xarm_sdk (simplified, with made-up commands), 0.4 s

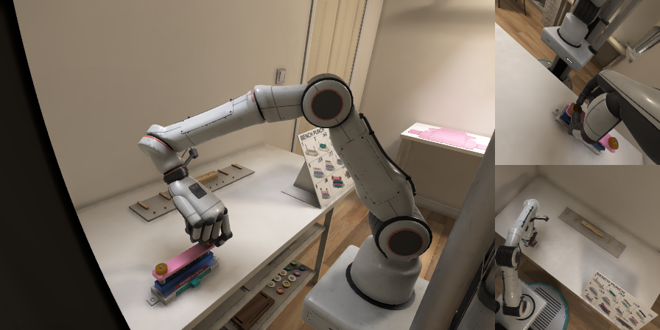R 457 254 880, 0 0 -100, -99 -17 0, 10, tips 25 45 154, 25 87 157, 9 64 89, -14 61 80, -31 59 72. Base. Camera -19 693 1406, 57 -71 -41, -76 -65 7
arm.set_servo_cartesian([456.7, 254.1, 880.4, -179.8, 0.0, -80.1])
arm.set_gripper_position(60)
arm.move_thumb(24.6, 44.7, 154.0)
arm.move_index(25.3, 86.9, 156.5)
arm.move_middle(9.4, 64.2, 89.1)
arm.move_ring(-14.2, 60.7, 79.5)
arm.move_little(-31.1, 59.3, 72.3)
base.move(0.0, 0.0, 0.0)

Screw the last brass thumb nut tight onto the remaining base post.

arm.set_servo_cartesian([457.2, 254.0, 879.4, -179.8, 0.0, -79.8])
arm.set_gripper_position(86)
arm.move_thumb(24.6, 41.2, 153.9)
arm.move_index(24.9, 90.4, 156.8)
arm.move_middle(9.4, 64.2, 89.0)
arm.move_ring(-14.6, 60.5, 79.6)
arm.move_little(-30.5, 59.3, 72.3)
base.move(0.0, 0.2, 0.0)
